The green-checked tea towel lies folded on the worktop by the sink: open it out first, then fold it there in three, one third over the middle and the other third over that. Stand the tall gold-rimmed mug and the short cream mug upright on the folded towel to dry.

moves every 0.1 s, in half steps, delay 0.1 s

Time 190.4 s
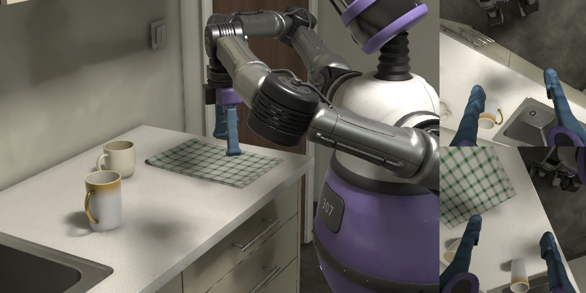C521 R503641679500600500523500403100e552598742 L503631599500600500523500403100e525587523

hold
R500494500 L500494500
R500480500e500480500 L500480500e500482500
R500466500e500466500 L500466500e500464500
R500462500e498460501 L500462500e500458500
R500468500e498468501 L500468500e499466498
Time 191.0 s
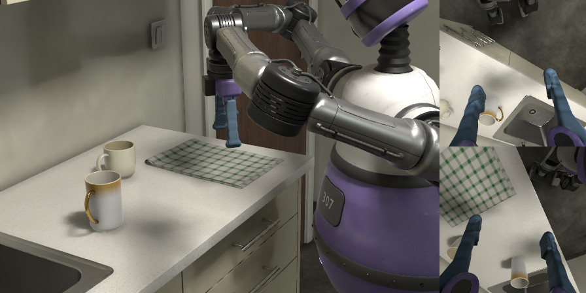C521 R503635679500600500523500403100e552594742 L503625599500600500523500403100e525583523

R500482500e500482500 L500482500e499480498
hold
hold
hold
hold
hold
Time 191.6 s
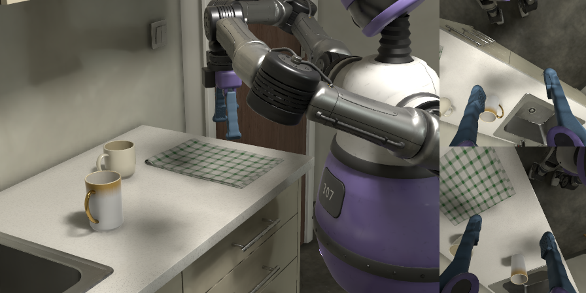C521 R503632679500600500523500403100e552589742 L503622599500600500523500403100e525579523

R498500501
R493500504498500501500
R484502509496498502500e502510504
R474504514496498505500e501520506
R466506521495496507500e501526506
R457508526493494508500e499534507
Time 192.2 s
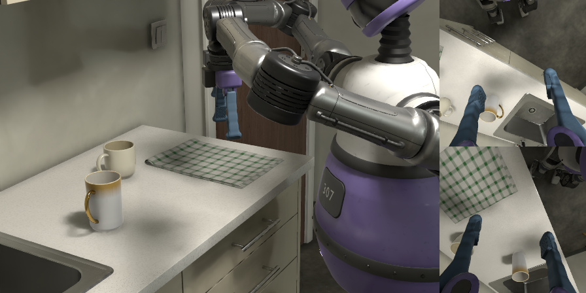C521 R500632681498600498524498403100e552592743 L503622599500600500523500403100e525579523

R449512528493494508500e495540507
R444518531493492508500e489544504
R439524534494488510500e485546501
R435528531497486511500e479546500
R431532529501484511500e472546495
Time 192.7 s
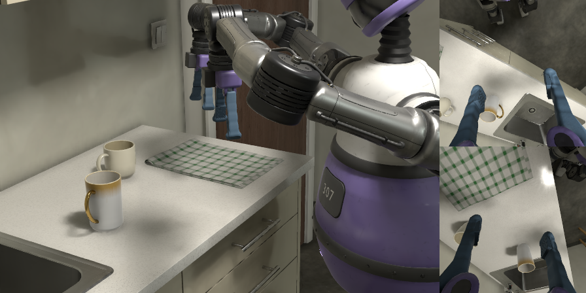C521 R486637689491599490532494405100e550603744 L503622599500600500523500403100e525579523

R429536525505482509500e467546493
R427540522507478508500e459540488 Le500496500
R427538517511476508500e456532486
R425532514515474510500e450526479
R430528509518474508500e449516478
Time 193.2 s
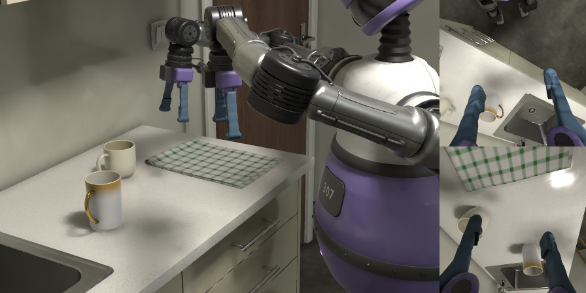C521 R467646696485599492549500413100e540615741 L503622599500600500523500403100e525578523

R435524506520474507500e451504477
R438516507522474506500e453496476
R445508507523476504500e457496476
R451502506521480505500e462496477
R458498507519484506500e473490483
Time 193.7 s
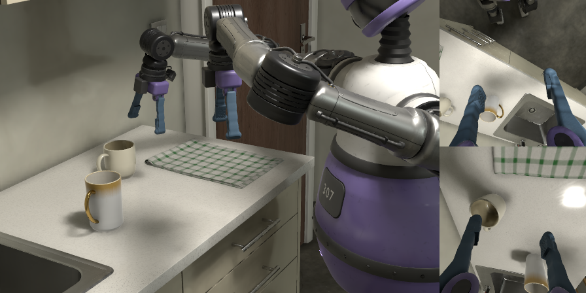C521 R449652698481598506568517429100e526616735 L503622599500600500523500403100e525578523

R465496508518486504500e479488486
R473494505515490503500e482492487
R483496502510494501500e489494492
hold
R498500501501498502500
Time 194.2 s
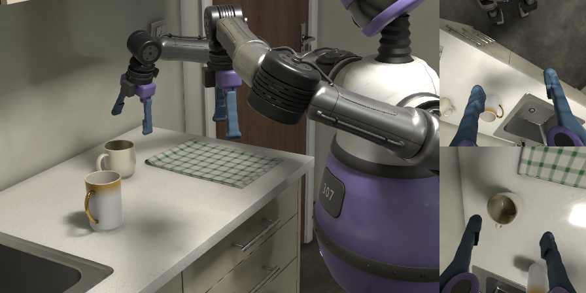C521 R440651700477596518575529441100e520614730 L503622599500600500523500403100e525578523

R500500500
hold
hold
R500528500499500498460
R500556500499500498460
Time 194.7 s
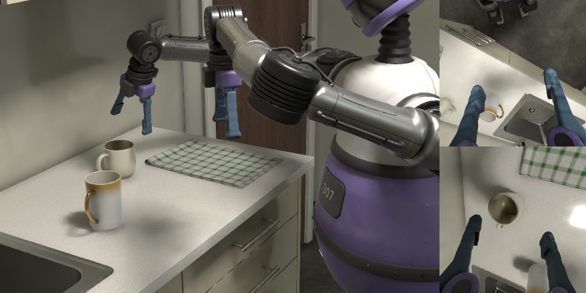C521 R440651700476596518576530442100e520614731 L503622599500600500523500403100e525578523

R500560500500500500460
R501548497
R502526499
R500508500500500500460
R500500500500500500461
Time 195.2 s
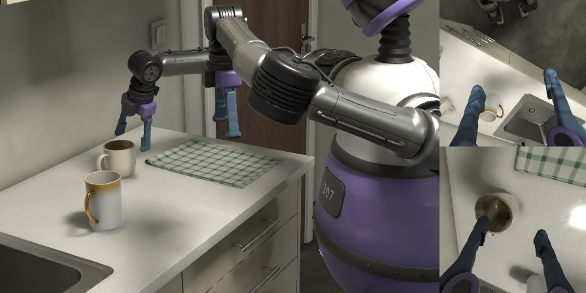C521 R440663700477596518576529442065e521617731 L503622599500600500523500403100e525578523

hold
hold
hold
R497528506
R491556512
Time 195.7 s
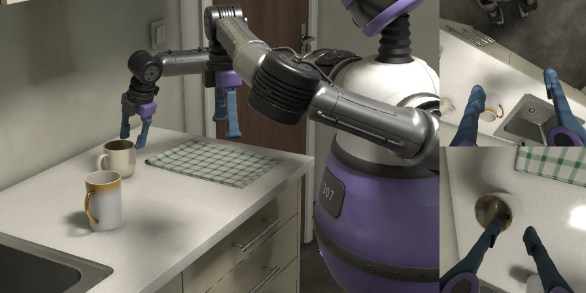C521 R440664699477596518576529442039e521617731 L503622599500600500523500403100e525578523

R491560512
R493548508
R496526505
R498508501
hold
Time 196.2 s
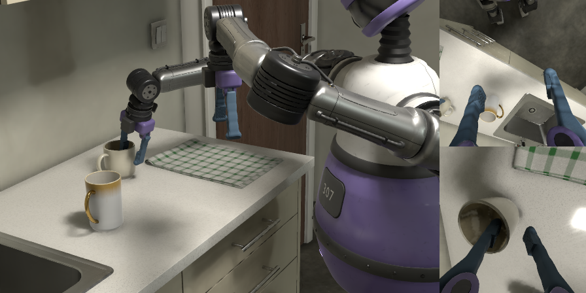C521 R438676702477596518576529442039e521620731 L503622599500600500523500403100e525578523

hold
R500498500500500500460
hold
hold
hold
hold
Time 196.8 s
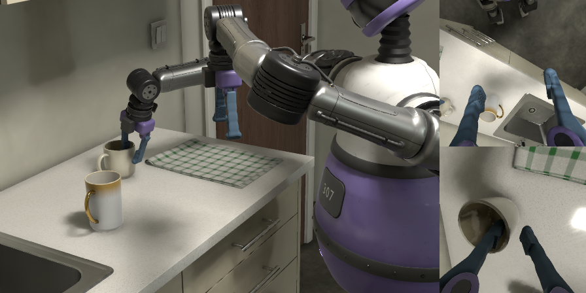C521 R438676702477596518576529442015e521620731 L503622599500600500523500403100e525578523

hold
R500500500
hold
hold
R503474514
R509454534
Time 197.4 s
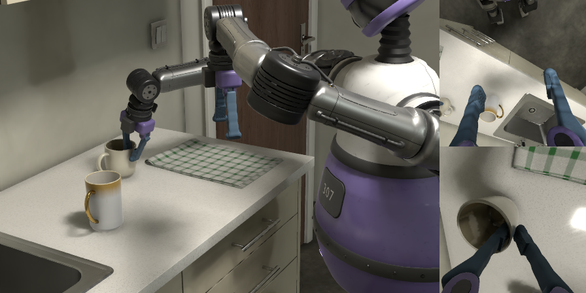C521 R438676702477596518576529442005e521620731 L503622599500600500523500403100e525578523

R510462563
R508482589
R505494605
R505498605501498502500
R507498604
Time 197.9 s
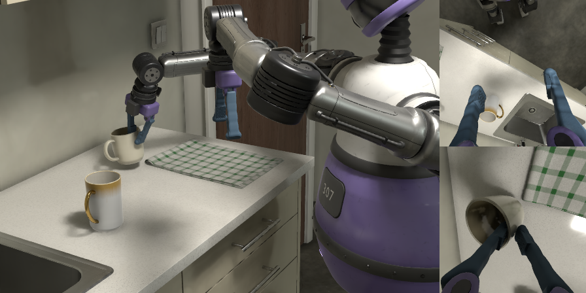C521 R440669721477596517576529442010e529617736 L503622599500600500523500403100e525578523

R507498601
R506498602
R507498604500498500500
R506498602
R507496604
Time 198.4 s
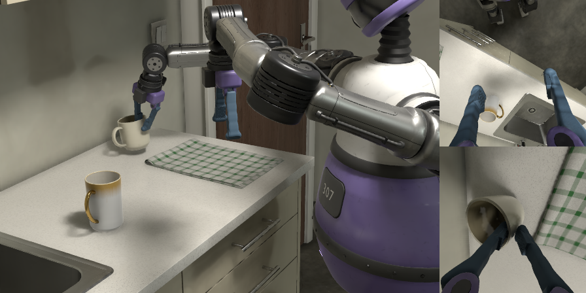C521 R442670749477596516577528443009e535615739 L503622599500600500523500403100e525578523

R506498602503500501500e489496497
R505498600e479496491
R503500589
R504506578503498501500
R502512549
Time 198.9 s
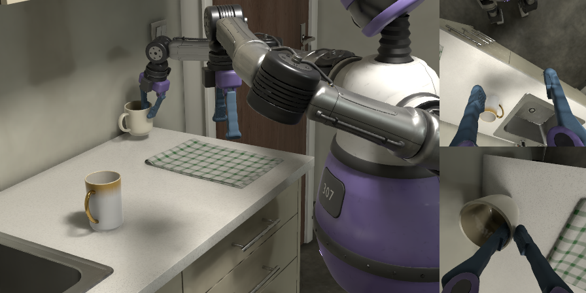C521 R444670777477596516577528443005e531615737 L503622599500600500523500403100e525578523

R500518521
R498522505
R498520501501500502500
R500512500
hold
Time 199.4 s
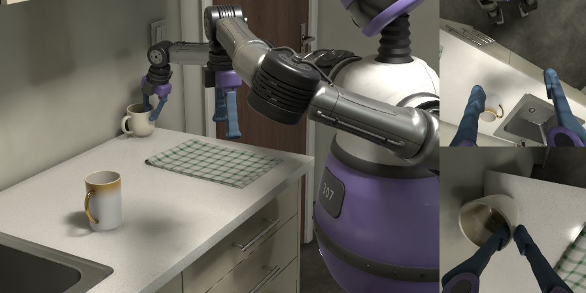C521 R444675784477596517578529444005e526618734 L503622599500600500523500403100e525578523

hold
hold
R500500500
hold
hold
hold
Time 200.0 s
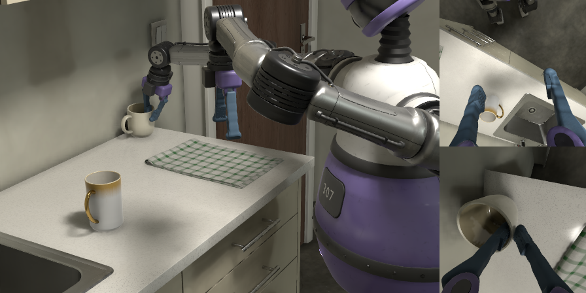C521 R444675784477596517578529444005e527618735 L503622599500600500523500403100e525578523

R500498500
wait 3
R500500500500500500534 L503498489
R500494500 L508498477
R503468496 L510496472
R507442487 L510496469
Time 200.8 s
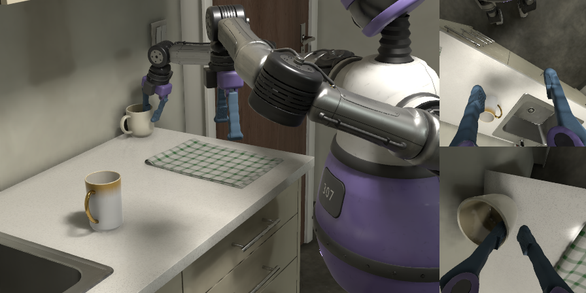C521 R445674784477596517578529444030e527618735 L504622596500600500523500403100e526578521

R508434461500498500500 L512494468
R507440434500496500500 L513494466
R504460411500494500500 L513494461
R501482397500494500500 L514496458
R500492391499492498500 L514494458
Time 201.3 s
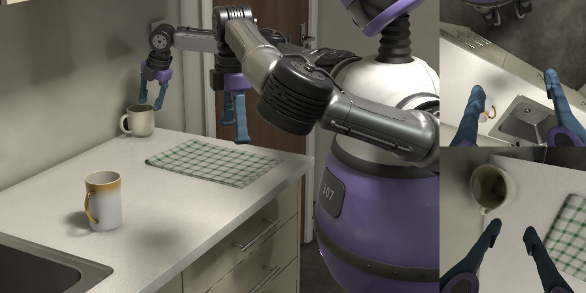C521 R446660767476596517580529447040e536613740 L507620586500600500523500403100e528579511

R498492392497492499500 L515494457
R498492392497492499500 L516494455
R500492391498492501500 L517494452
R500492391500492500500 L517492452e526498456
R500492393499492498500 L517492452e527498458
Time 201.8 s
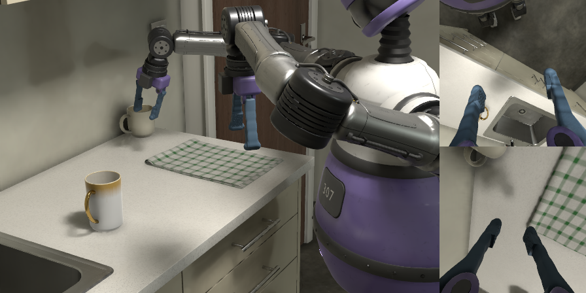C521 R446657738474595515583530453040e539613741 L512619574500600500523500403100e533580500

R498492392497492499500 L516492450e529502457
R498492392497494499500 L516494450
R500490393499494498500e464502483 L518494449
R500490393500492500500e462500480 L518494449
R499490394500492500500e456502474 L519494451e540496460
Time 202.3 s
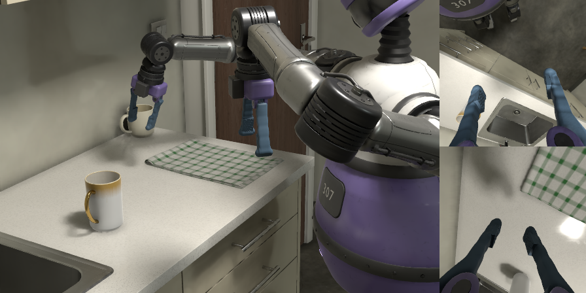C521 R445655708474596513586529458040e532614738 L516617560500600500523500403100e541581488

R499492394499492498500 L517492452e546486463
R499492394497492499500 L517492452e544492464
R500492393498492501500 L515494453e538504465
R500490393500492500500 L515494453
R499492394500492500500 L516494455
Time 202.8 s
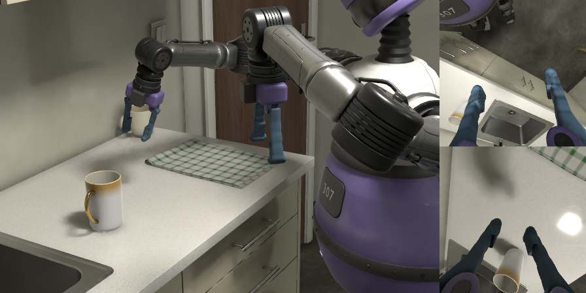C521 R445652679473596511589529465040e518615729 L521615547500600500523500403100e552580477

R497498394500494500500 L515494457
R497502394500496500500 L515494460
R496508393500496500500 L513494461e539498479
R496510393500496500500 L512494464e542490481
R496510397498496501500 L511494466e537494484
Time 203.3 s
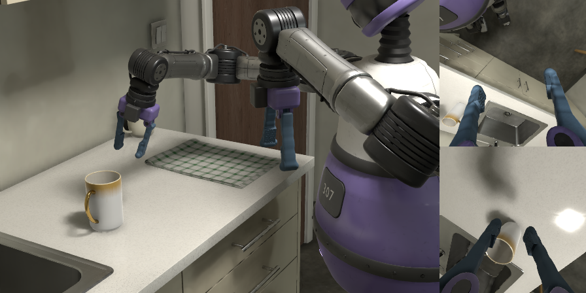C521 R444653649473596510591529470040e502617712 L525613535500600500523500403100e562582470

R496510404498494501500 L510496469
R496510422 L510496472
R498508442500498500500e480496456 L508496477
R500504470 L505498488
R500500491
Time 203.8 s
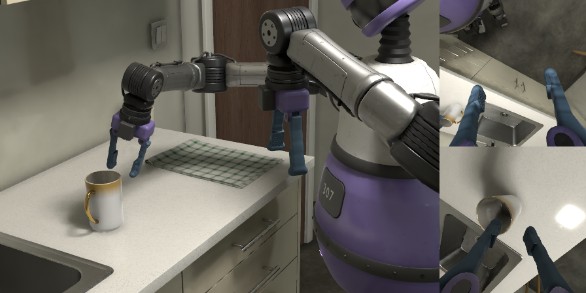C521 R443655628472596509592529472040e493618695 L527612528500600500523500403100e570583466

hold
hold
R493528504
R486556508
R485562510
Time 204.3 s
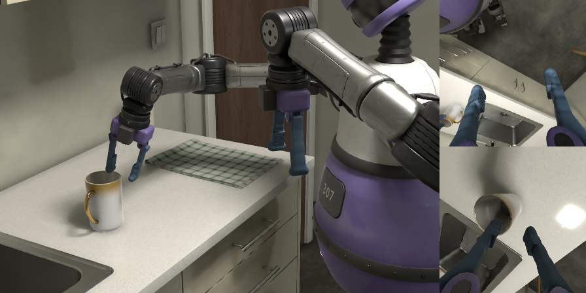C521 R442659628472596509592529472040e493618694 L528612528500600500523500403100e570583466

R488548507
R495526503
hold
R500500500
hold
R500500500500500500460
R500500500
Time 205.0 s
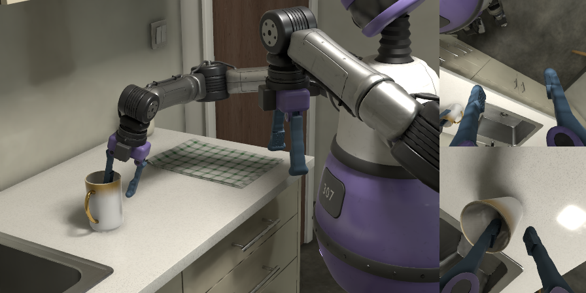C521 R440667629472596509592529472040e494623695 L527612528500600500523500403100e570583466

hold
hold
hold
hold
hold
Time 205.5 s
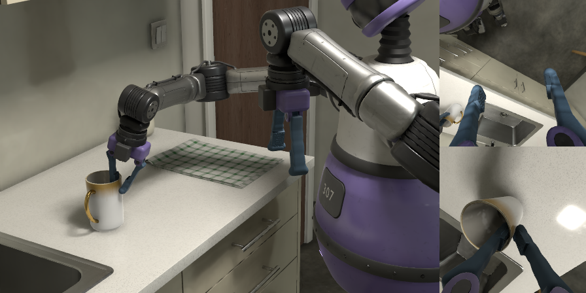C521 R440667629472596508592529472004e494623695 L527612528500600500523500403100e570583466

hold
R501476515
R501454536
R497460565498502501500
R492482589500506500500
R487496601500508500500
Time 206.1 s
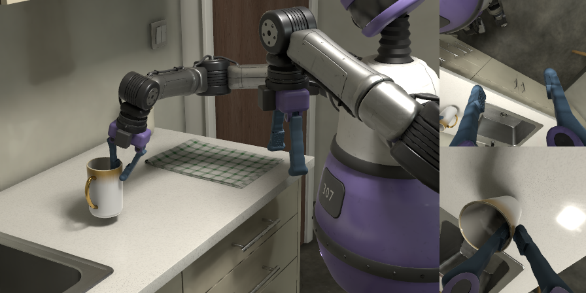C521 R440661637472596508591529472004e496620701 L527612528500600500523500403100e570583466

R486500603501506502500e540492565
R488498602501506502500e539486559
R489496602501508502500 L502500499
R488498602501508502500
R486500603501506502500
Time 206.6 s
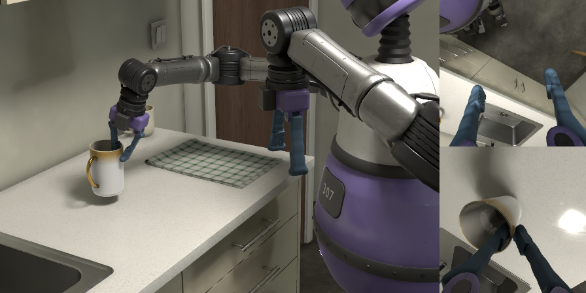C521 R437661665473596510589529466004e507618717 L527612528500600500523500403100e570583466

R488500602502506499500
R488498602502506499500
R487498601501506502500
R488498602501506502500
R488498602501506502500
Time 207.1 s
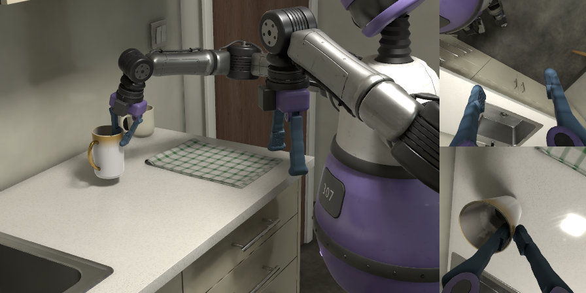C521 R433661694474596512587529461004e516618727 L527612528500600500523500403100e570583466

R488498602501508502500
R487498601501506502500e519492514
R488498602501506502500e513490511
R488496602501506502500e506492506
R488498602501508502500
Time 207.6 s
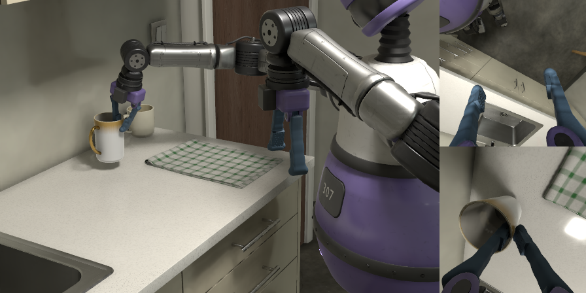C521 R430661722474596513585529456004e522616732 L527612528500600500523500403100e570583466

R489498600501506502500
R488498598503506501500
R489500588503506501500
R491506571501506502500
R493512545
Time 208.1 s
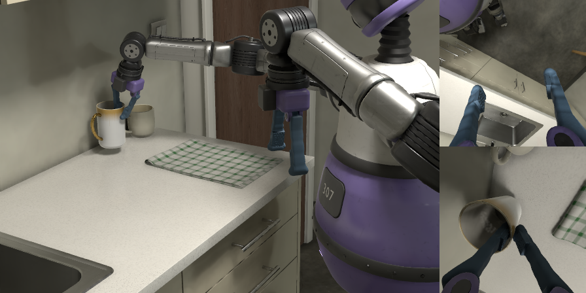C521 R427662749476596515582528451004e519616730 L527612528500600500523500403100e570583466

R495516521
R498522505
R500522500
R499512498
hold
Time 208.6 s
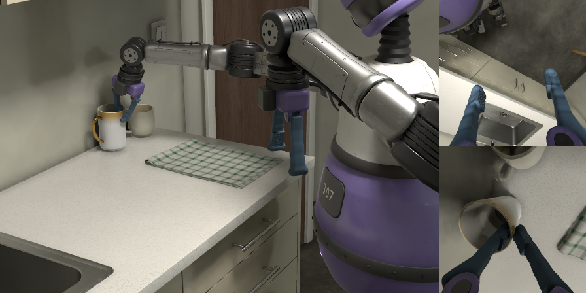C521 R426667756475596515581529449004e517617728 L527612528500600500523500403100e570583466

hold
hold
R500500500500500500540
R500500500500500500540
R500500500500500500540
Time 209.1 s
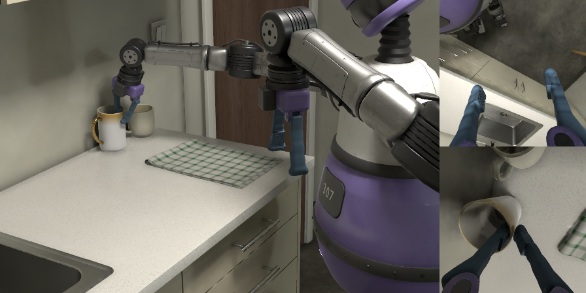C521 R426667756475596515581529449013e517618728 L527612528500600500523500403100e570583466

R500500500500500500540
R500500500500500500534
hold
hold
hold
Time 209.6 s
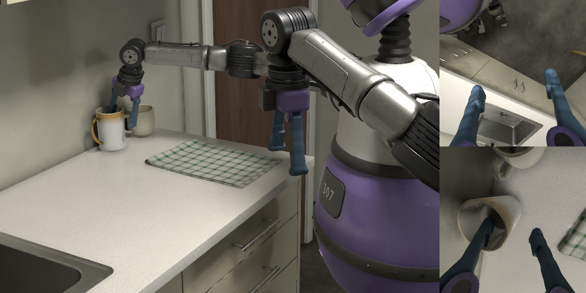C521 R426667756475596515581529449074e517618728 L527612528500600500523500403100e570583466

R500496500
R505468497
R514442492
R541444482498500496500
R567466472496500493500
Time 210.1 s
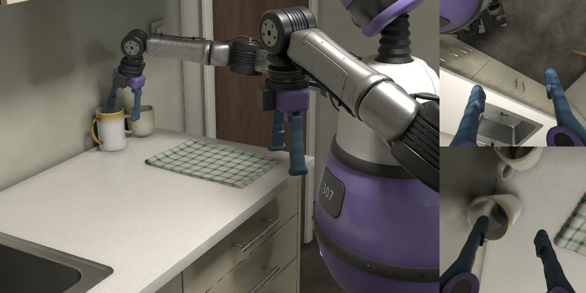C521 R428659754475596515581529449080e519616729 L527612528500600500523500403100e570583466

R585498467495502491500
R593522463492502490500
R594534460492502489500
R594536460491502487500
R594536460491502487500
